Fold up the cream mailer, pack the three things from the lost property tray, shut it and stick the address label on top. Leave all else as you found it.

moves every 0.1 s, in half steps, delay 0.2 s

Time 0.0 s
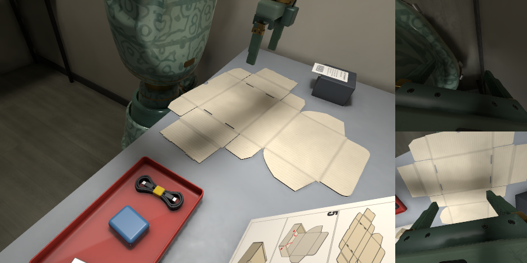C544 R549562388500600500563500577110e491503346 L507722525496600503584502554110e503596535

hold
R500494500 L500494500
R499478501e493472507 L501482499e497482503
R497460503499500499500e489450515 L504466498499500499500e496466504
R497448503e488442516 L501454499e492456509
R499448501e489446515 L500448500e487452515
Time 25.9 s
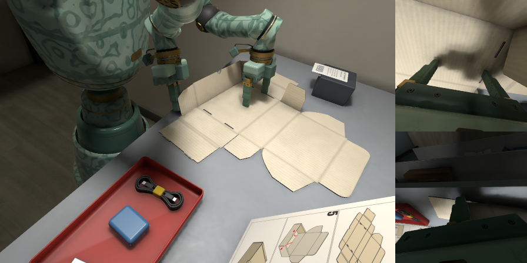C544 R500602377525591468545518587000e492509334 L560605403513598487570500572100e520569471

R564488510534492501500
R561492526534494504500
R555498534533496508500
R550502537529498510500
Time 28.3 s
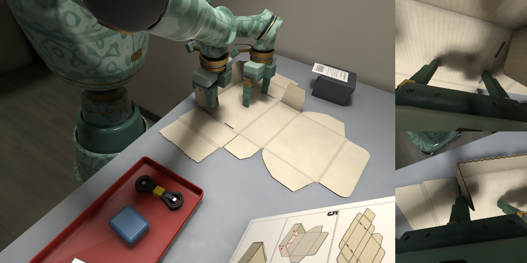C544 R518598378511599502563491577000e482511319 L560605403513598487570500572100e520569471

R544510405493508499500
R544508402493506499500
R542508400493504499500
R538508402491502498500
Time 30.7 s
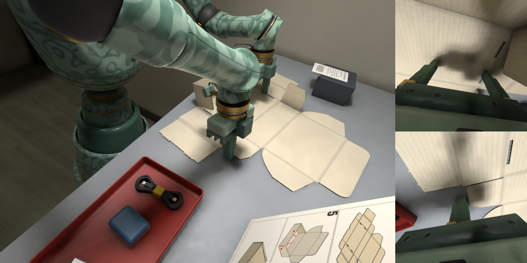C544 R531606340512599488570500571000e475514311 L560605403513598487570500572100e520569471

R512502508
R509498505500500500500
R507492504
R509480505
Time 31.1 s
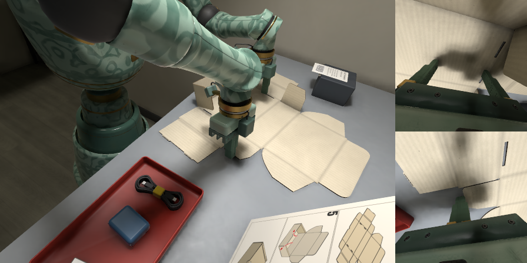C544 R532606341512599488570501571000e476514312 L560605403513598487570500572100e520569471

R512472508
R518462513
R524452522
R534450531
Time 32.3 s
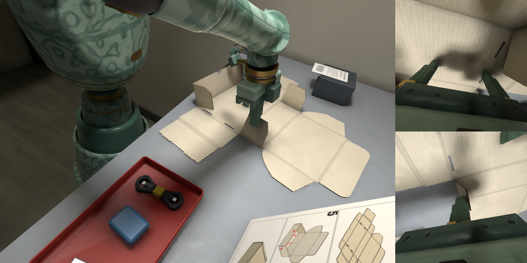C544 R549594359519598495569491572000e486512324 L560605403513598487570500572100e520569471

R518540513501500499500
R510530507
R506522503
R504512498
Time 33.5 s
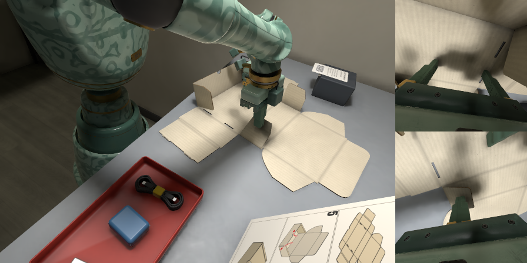C544 R551595361516599496580489559000e487513325 L560605403513598487570500572100e520569471

R487466485507584504540
R490472488506582503540
R491480489504584501540
R493488493504584498540
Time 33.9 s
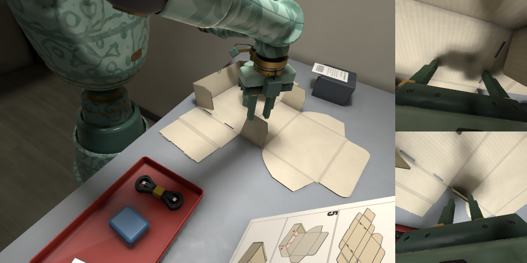C544 R547587358510599495600490500053e485509322 L560605403513598487570500572100e520569471

R497498494503584497527
R498508496504578498500
R501508496504550498500
hold
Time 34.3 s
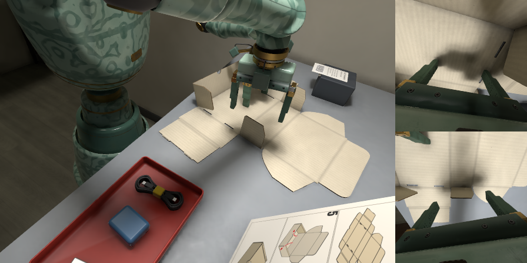C544 R545584357508599492580489442108e484509321 L560605403513598487570500572100e520569471

hold
hold
R501526499
R500548500
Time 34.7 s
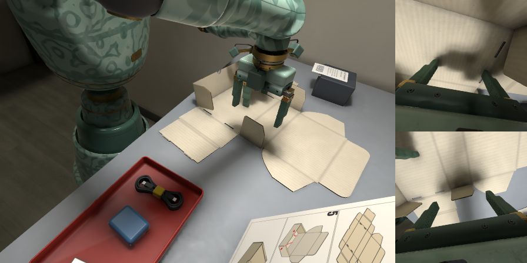C544 R545585356507599493571490430108e484510321 L560605403513598487570500572100e520569471

R500556500
R500554500500500500500
R499554499
R500550500
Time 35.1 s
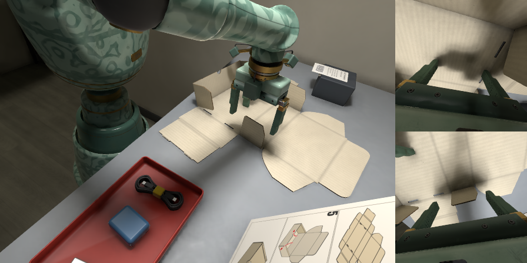C544 R544594357507599493571490431108e485516322 L560605403513598487570500572100e520569471

R495528506
R491504510
R489482509503500503500
R491472510506500505500
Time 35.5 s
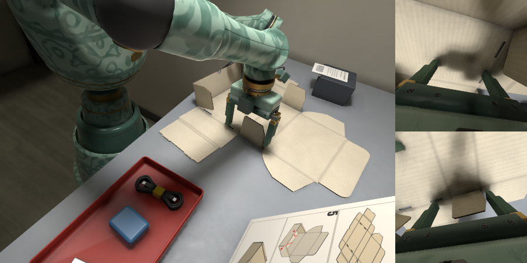C544 R543601358507599493571490430108e485520322 L560605403513598487570500572100e520569471

R485464516510500512500
R480456522515500516500
R473456530518500519500
R468462533518498519500
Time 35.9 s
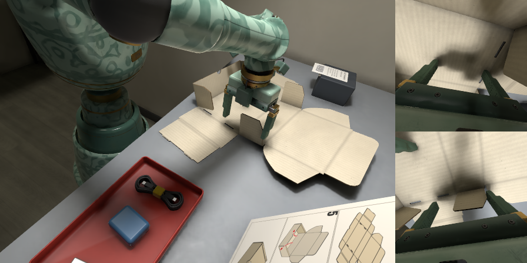C544 R540594360502600498571497430109e484516321 L560605403513598487570500572100e520569471

R463472537515498516500
R462484539512500514500
R465496536510500512500
R465504533509500511500
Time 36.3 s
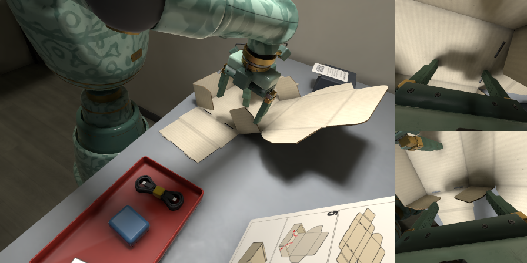C544 R534586367492599508571511431109e483513320 L560605403513598487570500572100e520569471

R462516536
R463526534503498506500 L500534500
R470534527499498501500
R478536518496498499500
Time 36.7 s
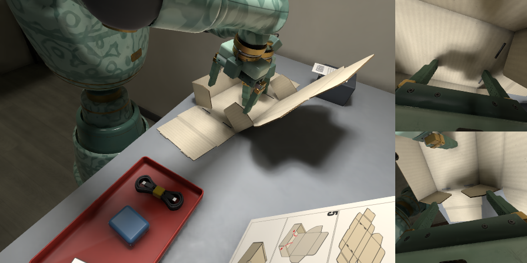C544 R529584372492599509570512430110e483513319 L559604403513598487570500571100e520570472

hold
R497526497505500507500
hold
hold
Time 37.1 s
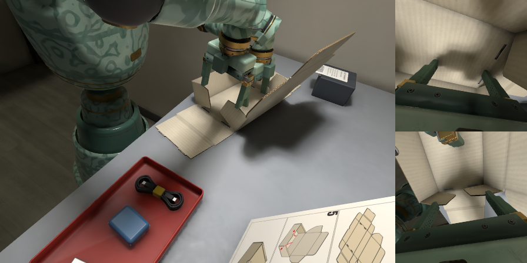C544 R526586376498600504571504430107e483512320 L559605403513598487570500571101e520569471

R500524497506500511500
R504516498515506519500
R506510503522512526500
R499518507519508523500
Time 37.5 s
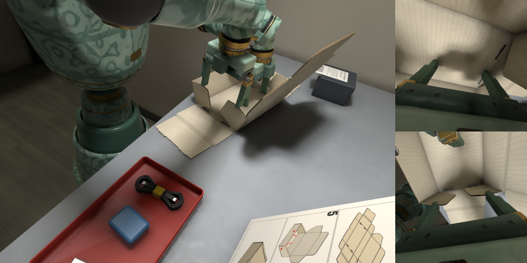C544 R526586376497600505571506430107e483513320 L559605403513598487570500571101e520569471

R491526510514502518500
R486528512512500514500
R488526510 L503536500
R490528505500500503500
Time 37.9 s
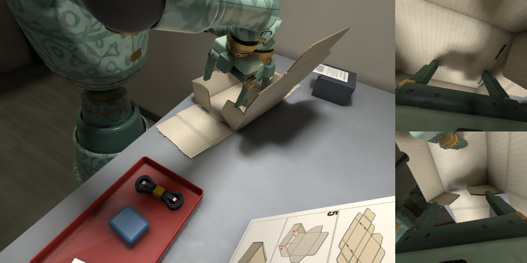C544 R525585378488598514567518428106e483515320 L559605403513598487570500571101e520569471

R497530500490500496500
R499528499485502492500
R500526497485502489500
R500522494493500493500
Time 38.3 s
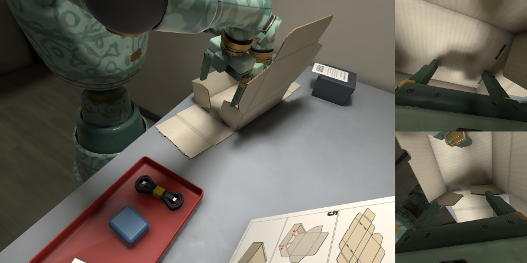C544 R524586380493599508567511427107e484514321 L559605403513598487570500571101e520569471

hold
R501520499
hold
hold
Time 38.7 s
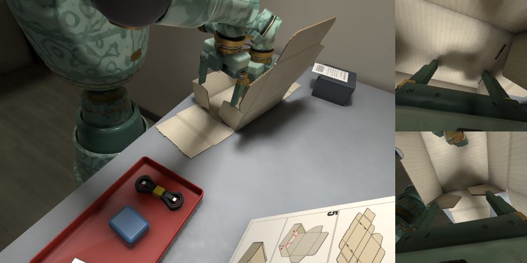C544 R523587379498600503568504427107e484513321 L559605403512598488570500571101e520569471

R504526496
R507530493500502503487
R508532491
R508534491501500501476
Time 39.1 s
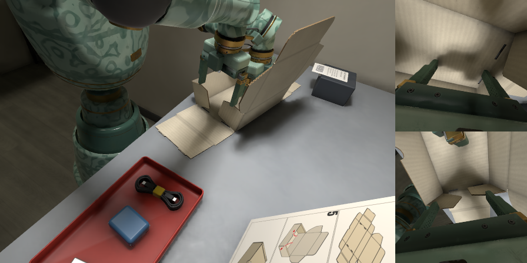C544 R524587379498600503568504426107e485513321 L559605403513598487570500571101e520569471

R507532493500500500500
R505530494499500499490
hold
R503526497
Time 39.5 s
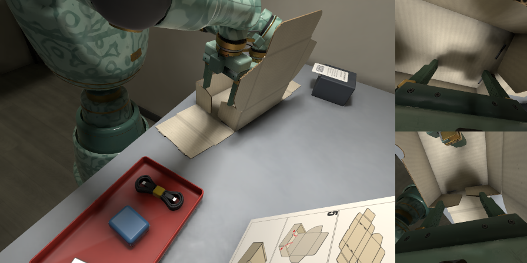C544 R524589378498600502567503426070e485514321 L559605403513598487570500571101e520569471

R503528497
hold
hold
R503530497 L504492498501500499500
L500476500499502501460
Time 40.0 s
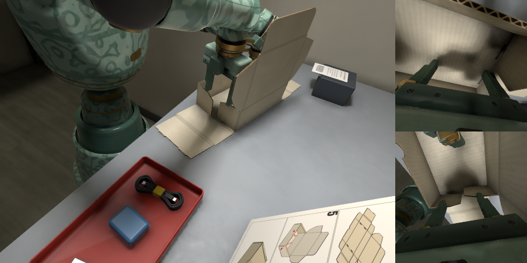C544 R525589378499600502567502426069e485514321 L559605403513598487570500571101e520569471

L494448497489508509460
L490426502484514518460
R500528497 L504416517488510513460
L519422536496504504460
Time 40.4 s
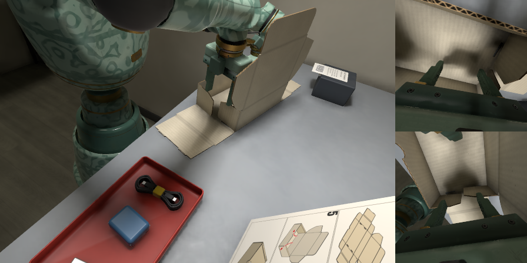C544 R525589378499600502567502426068e485514321 L558597403507598482573508568061e523567473

L539446555503500497460
L560470568507500495460e522474539
L574494573508498494480e510486531
L580512573507498493500e503496527
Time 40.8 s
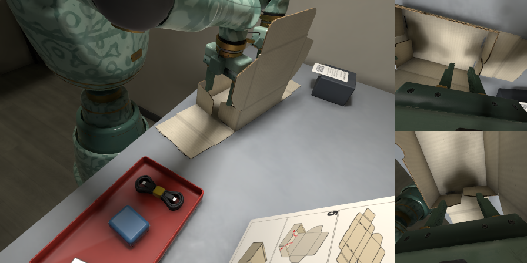C544 R525589378499600502567502426068e485514321 L563582412505598480575510566021e529560481

L583526575507498493500e497504521
L583534573505498491500
L581542568504498493500
L577550567503500494500
